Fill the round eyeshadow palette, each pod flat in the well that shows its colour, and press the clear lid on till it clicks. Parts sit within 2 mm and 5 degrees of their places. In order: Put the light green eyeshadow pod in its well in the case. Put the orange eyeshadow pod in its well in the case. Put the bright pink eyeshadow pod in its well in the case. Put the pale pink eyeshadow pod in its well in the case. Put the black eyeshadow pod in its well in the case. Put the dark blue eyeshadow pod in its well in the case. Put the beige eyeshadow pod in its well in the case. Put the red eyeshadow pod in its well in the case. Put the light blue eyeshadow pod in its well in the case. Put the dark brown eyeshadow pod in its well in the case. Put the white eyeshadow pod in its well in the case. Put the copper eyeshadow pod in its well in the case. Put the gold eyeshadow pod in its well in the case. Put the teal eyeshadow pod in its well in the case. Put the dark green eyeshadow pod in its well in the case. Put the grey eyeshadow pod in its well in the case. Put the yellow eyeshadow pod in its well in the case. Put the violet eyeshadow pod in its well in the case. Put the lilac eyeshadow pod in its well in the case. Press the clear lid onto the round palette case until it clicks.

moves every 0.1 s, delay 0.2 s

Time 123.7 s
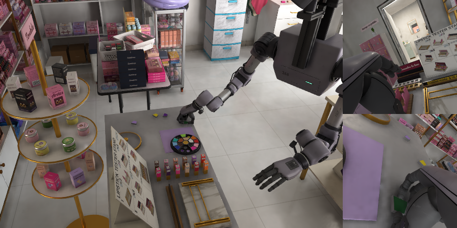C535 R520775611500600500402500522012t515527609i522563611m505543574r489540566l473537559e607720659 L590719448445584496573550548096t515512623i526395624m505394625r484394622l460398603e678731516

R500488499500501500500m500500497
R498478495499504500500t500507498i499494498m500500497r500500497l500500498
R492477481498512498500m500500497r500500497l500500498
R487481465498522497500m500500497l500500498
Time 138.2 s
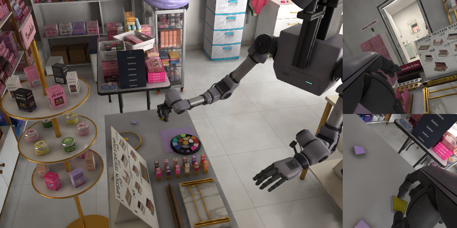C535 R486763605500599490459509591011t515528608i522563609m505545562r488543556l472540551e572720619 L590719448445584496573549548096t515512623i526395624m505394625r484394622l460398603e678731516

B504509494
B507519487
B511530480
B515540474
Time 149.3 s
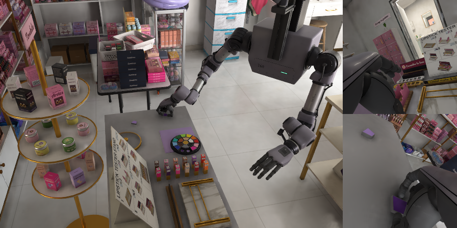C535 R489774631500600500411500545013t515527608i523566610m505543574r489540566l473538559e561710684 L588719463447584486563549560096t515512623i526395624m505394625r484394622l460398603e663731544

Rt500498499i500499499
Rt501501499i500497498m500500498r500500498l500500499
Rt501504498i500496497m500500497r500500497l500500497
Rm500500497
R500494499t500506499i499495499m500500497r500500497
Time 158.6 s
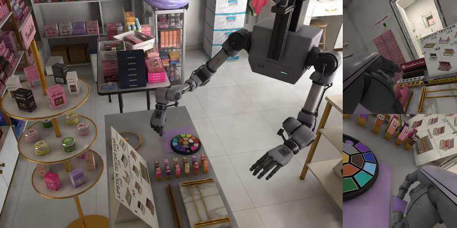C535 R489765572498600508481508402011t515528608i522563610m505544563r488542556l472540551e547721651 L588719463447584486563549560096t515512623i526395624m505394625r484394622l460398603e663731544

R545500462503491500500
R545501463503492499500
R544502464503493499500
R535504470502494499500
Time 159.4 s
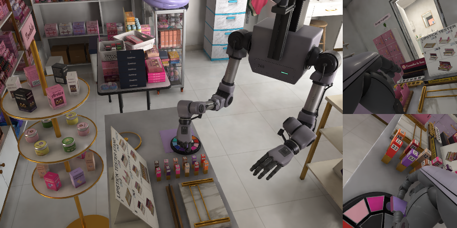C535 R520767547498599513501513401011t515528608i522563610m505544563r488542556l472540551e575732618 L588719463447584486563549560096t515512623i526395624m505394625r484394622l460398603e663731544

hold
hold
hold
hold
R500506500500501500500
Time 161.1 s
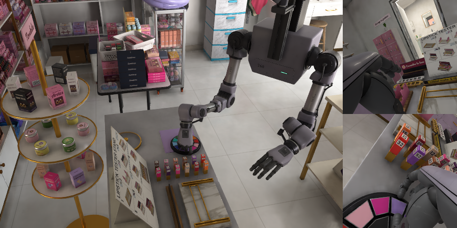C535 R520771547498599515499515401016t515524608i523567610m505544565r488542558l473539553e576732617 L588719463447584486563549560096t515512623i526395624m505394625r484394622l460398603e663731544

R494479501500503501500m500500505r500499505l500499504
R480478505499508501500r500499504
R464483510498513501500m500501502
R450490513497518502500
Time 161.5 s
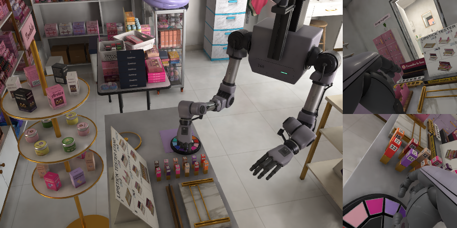C535 R516764547497599514493514401016t515525608i523568609m505543573r489540565l473538559e573732617 L588719462447584486563549560096t515512623i526395624m505394625r484394622l460398603e663731544

R445496514497522503500
R445499514497523502500
R443500515496523502500
R442500515496522502500
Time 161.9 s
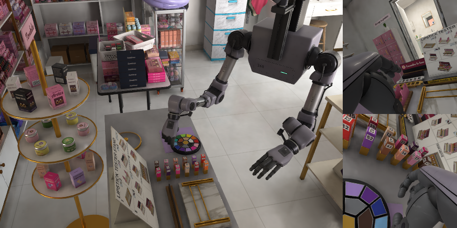C535 R494761553499599511464510407016t515525608i523568609m505544574r489540566l473537559e558729624 L588719463447584486563550560096t515512623i526395624m505394625r484394622l460398603e663731544

R442500515497523502500
R443500515497523502500
R444500515497523502500
R443501515497523502500
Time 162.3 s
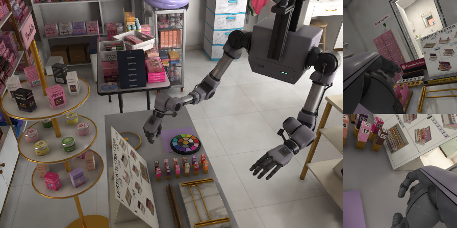C535 R469761559500600506435505424016t515525608i523568609m505544574r489540566l473537559e545723626 L588719463447584486563550560096t515512623i526395624m505394625r484394622l460398603e663731544

R443501514497523502500
R447501513498521501500
R451502513498520501500
R465505509499515501500
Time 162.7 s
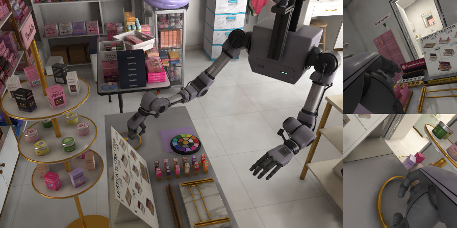C535 R443762565501600501412502452016t515525608i523568609m505544574r489540566l473537559e534714619 L588719463447584486563550560096t515512623i526395624m505394625r484394622l460398603e663731544

R479508505499509501500
R491507502500504501500
R496504501500502501500
hold
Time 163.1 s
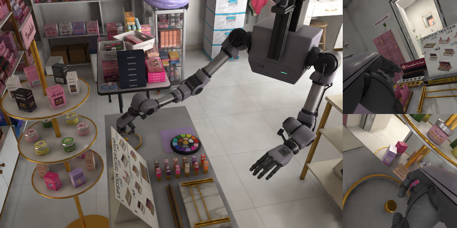C535 R434764568501600500407501463016t515525608i523568609m505544574r489540566l473537559e529708613 L588719463447584486563550560096t515512623i526395624m505394625r484394622l460398603e663731544

hold
hold
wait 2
R501507495
R502514492501500500500
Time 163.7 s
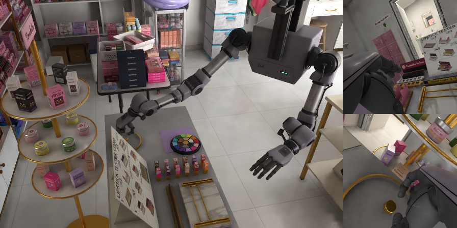C535 R434764568500600500407500464016t515525608i523568609m505544574r489540566l473537559e529708612 L588719463447584486563549560096t515512623i526395624m505394625r484394622l460398603e663731544

R502516494
R500513497t500501500i500499500
R499509500t500505500i499495500
hold
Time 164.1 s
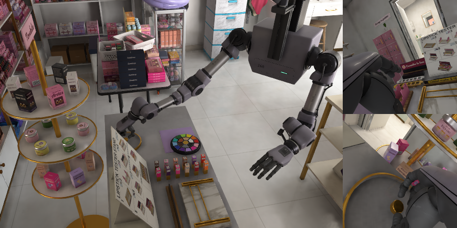C535 R434769565500600501407501464016t515525608i523568609m505544574r489540566l473537559e529706608 L588719462447584486563550560096t515512623i526395624m505394625r484394622l460398603e663731544

R500501500i499495500
Rt500497500i499495500
Rt501498499i500499499
Rt501502498i500497498m500500498r500500499l500500499
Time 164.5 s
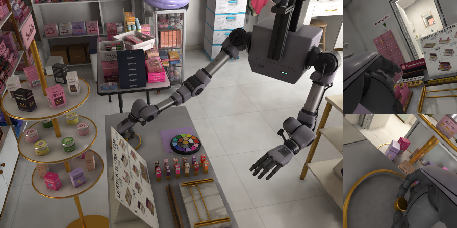C535 R434771565500600501407500464010t515529609i522564610m505544574r489540566l473537559e529706607 L588719463447584486563549560096t515512623i526395624m505394625r484394622l460398603e663731544

Rt501507498i500496498m500500497r500500497l500500497
Rt501506499i500495498m500500497
Rt501506499i500494498m500500497r500500497
Ri500493498m500500497r500500497l500500498
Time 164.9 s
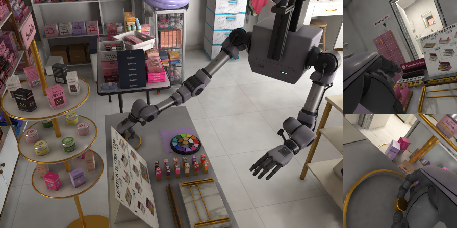C535 R434771565500600501407500464010t515528608i522562609m505544572r489540564l473537557e529706607 L588719463447584487563549560096t515512623i526395624m505394625r484394622l460398603e663731544

Rm500500497l500500498
Rt501506498m500500497r500500497l500500498
Rm500500497r500501497l500501498
hold
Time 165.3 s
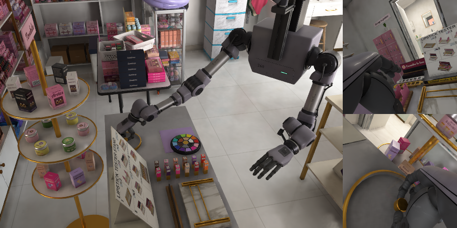C535 R434771565500600501407500464009t515528608i522561609m505544568r489540560l473537555e529706607 L588719463447584486563549560096t515512623i526395624m505394625r484394622l460398603e663731544

Rm500500497r500501498l500501498
hold
Rm500501498r500501498l500501498
R501501501
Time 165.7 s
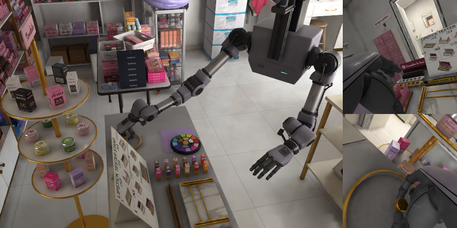C535 R434771565500600501407500464009t515528608i522561609m505544564r488542557l473539552e529706607 L588719463447584486563549560096t515512623i526395624m505394625r484394622l460398603e663731544

hold
hold
R502490500
R505479500500499500500
R515477500500496501500
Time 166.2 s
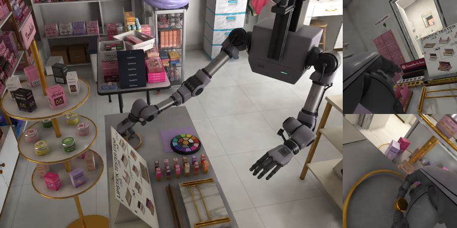C535 R434771565500600501407500464010t515528608i522561609m505545563r488542556l472539551e529707608 L588719462447584486563550560096t515512623i526395624m505394625r484394622l460398603e663731544

R527481499500493500500
R536490498500491499500
R540495497499490499500
R541499497499490499500
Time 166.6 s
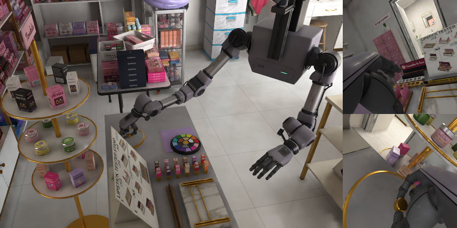C535 R443762565499600501410500457010t515528608i522561610m505545563r488542556l472539551e535715619 L588719463447584487563549560096t515512623i526395624m505394625r484394622l460398603e663731544

R542500498500490499500
R542500497500490499500
R541500497500489499500
R541501497500489499500
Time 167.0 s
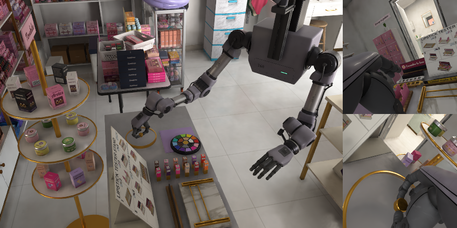C535 R460761565499600501417500445010t515528608i522561610m505545563r488542556l472539551e545723629 L588719463447584487563549560096t515512623i526395624m505394625r484394622l460398603e663731544

R542501498499490499500
R542500497499490499500
R542500497500490499500
R541500497500489499500
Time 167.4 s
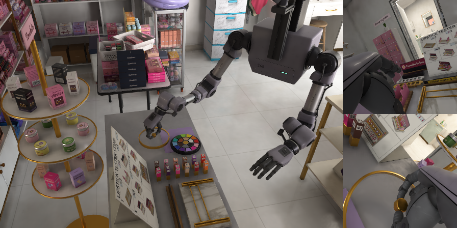C535 R478761564499600500426500433010t515528608i522561610m505545563r488542556l472539551e555727637 L588719463447584487563549560096t515512623i526395624m505394625r484394622l460398603e663731544

R542500497500489499500
R542501498500490500500t501507498i499493496m500500499r500501500l500501500
R542501497499490500500
R541501497500490499500
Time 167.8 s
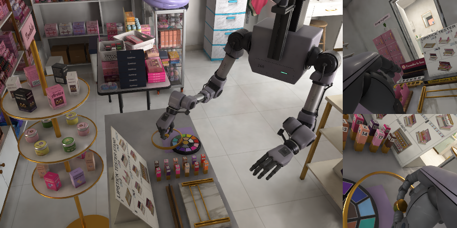C535 R496761563500600501437500422009t515529608i522561610m505545563r488542556l472539551e567731640 L588719463447584487563549560096t515512623i526395624m505394625r484394622l460398603e663731544

R537502498500490499500
R529504498500492499500
R522507499500495499500
R512505499
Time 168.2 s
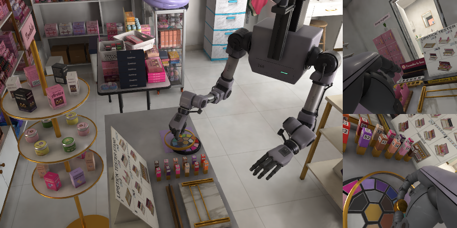C535 R514763562500600500450500414009t515529608i522560609m505545562r488543556l472540551e579733640 L588719463447584487563549560096t515512623i526395624m505394625r484394622l460398603e663731544

R505502499500499500500
R501500500500499500500
hold
R499500500
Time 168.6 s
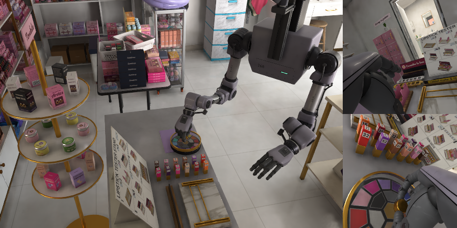C535 R517764562500600500452500412009t515529608i522560609m505545562r488543556l472540551e583734639 L588719463447584486563549560096t515512623i526395624m505394625r484394622l460398603e663731544

hold
hold
R501502499500500502500
R502505498500500504500
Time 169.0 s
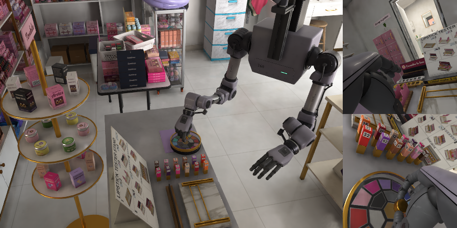C535 R517764562500600500452500412009t515529608i522560609m505545562r488543556l472540551e583734639 L588719463447584486563549560096t515512623i526395624m505394625r484394622l460398603e663731544

R502507499
R500507499
R499505500
R499503500
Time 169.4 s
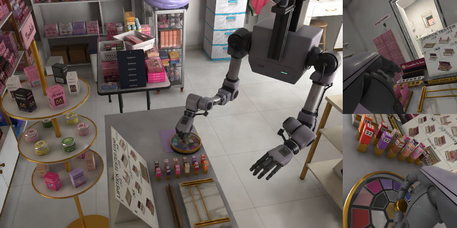C535 R518766561497600500452498412009t515529608i522560609m505545562r488543556l472540551e586734638 L588719462447584486563549560096t515512623i526395624m505394625r484394622l460398603e663731544

R500501500
hold
hold
R500501500
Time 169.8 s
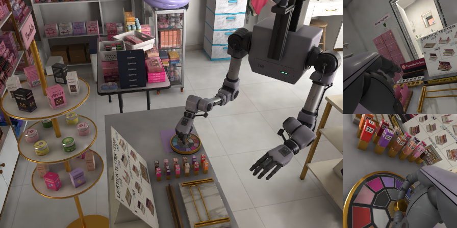C535 R517767561497600500452498412009t515529608i522560609m505545562r488543556l472540551e586734638 L588719463447584486563549560096t515512623i526395624m505394625r484394622l460398603e663731544

R500504500
R500507500
R500509500
R500510500
R500511501
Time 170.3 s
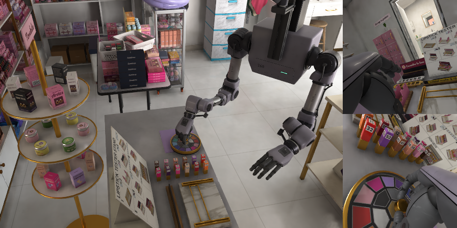C535 R517768561496600500452498412009t515528607i522560608m505545562r488543556l472540551e586734638 L588719463447584486563550560096t515512623i526395624m505394625r484394622l460398603e663731544

R500512501
R500512500
R500512500
hold
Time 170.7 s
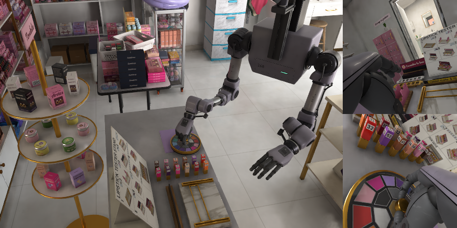C535 R517769561496600499452498412009t515528606i522559606m505545562r488543556l472540551e586734639 L588719463447584487563549560096t515512623i526395624m505394625r484394622l460398603e663731544

hold
R500505500
R500500500t501506500i500496500
R500500500t500502500i500498500
Rt500500499i500499499
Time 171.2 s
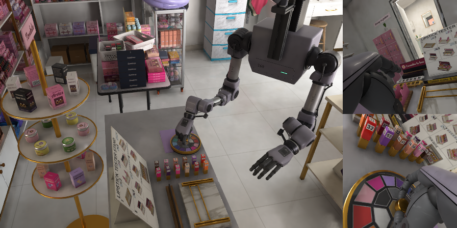C535 R517769561496600500452498412009t515528607i522560607m505545562r488543556l472540551e586734638 L588719463447584487563549560096t515512623i526395624m505394625r484394622l460398603e663731544

Rt500499499i500500499
Rt500498499
Ri500501499
Rt500497500i500502500
Ri500502500
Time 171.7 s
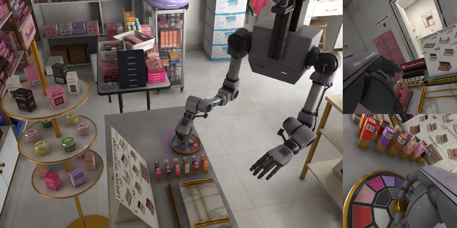C535 R517769561497600500452498412012t515526606i522562606m505545562r488543556l472540551e586734638 L588719463447584486563550560096t515512623i526395624m505394625r484394622l460398603e663731544

R500499500i500502500
R500488500i500503500m500499502r500499502l500499502
R500475501t500501501i500504502m500499506r500498506l500499504
R499466505t501501501i501504502r500497506l500499504
R499462510t501498501i501505502m500500506r500498507l500499505
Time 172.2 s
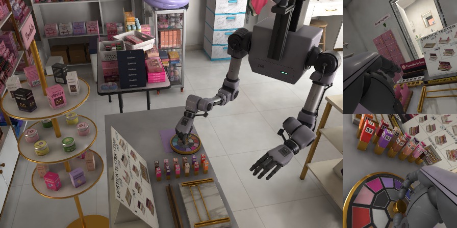C535 R517764562496600500452498412015t515524606i523565607m505544565r488542558l472539553e585734638 L588719463447584486563549560096t515512623i526395624m505394625r484394622l460398603e663731544

R499462520500500499500t501494501i501508501m500500506r500499505l500499504
R499463530500500498500t500491502i501510502m500500505l500499504
R499465535t500489506i501511506m500500504l500499502
R499468534500500498500t500489510i501508508r500500501
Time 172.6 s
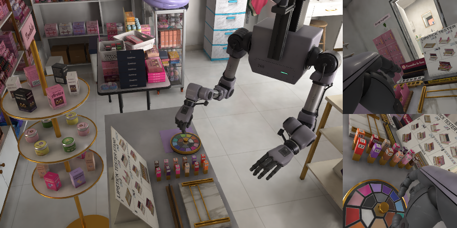C535 R517745571497600500452498412027t515518609i523575610m505544573r489540565l473538559e575731649 L588719462447584487563549560096t515512623i526395624m505394625r484394622l460398603e663731544

R500474528t500489513i501511513
R499480522500500498500
R501485514
R501493506500499498500
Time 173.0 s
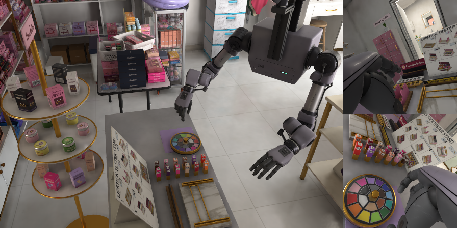C535 R517735583499600500452500413046t515505622i524588624m505544574r489540566l473538559e552709679 L588719463447584487563549560096t515512623i526395624m505394625r484394622l460398603e663731544

R502499500t500499501
hold
R500500500
hold
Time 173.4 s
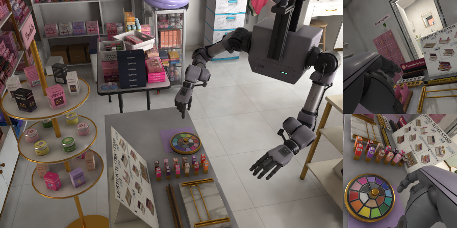C535 R517734583500600500452500412047t515504623i524588624m505544574r489540566l473538559e544698685 L588719462447584486563549560096t515512623i526395624m505394625r484394622l460398603e663731544

hold
hold
hold
hold
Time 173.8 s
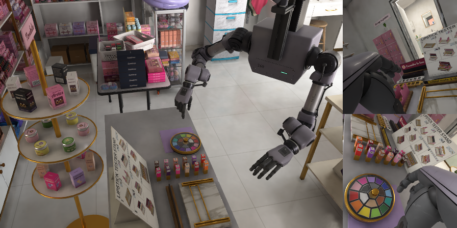C535 R517734583500600500452500412047t515504623i524588624m505544574r489540566l473538559e543697685 L588719463447584486563549560096t515512623i526395624m505394625r484394622l460398603e663731544

hold
hold
hold
hold
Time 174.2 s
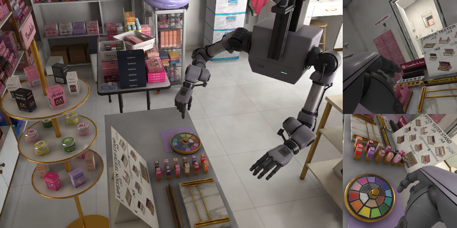C535 R517734583500600500452500412047t515504623i524588624m505544574r489540566l473538559e543697685 L588719463447584486563549560096t515512623i526395624m505394625r484394622l460398603e663731544

hold
hold
hold
hold
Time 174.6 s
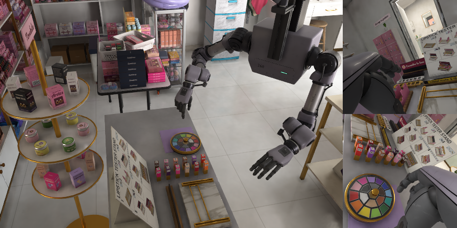C535 R517734583500600500452500412047t515504623i524588624m505544574r489540566l473538559e543697685 L588719463447584486563549560096t515512623i526395624m505394625r484394622l460398603e663731544

done
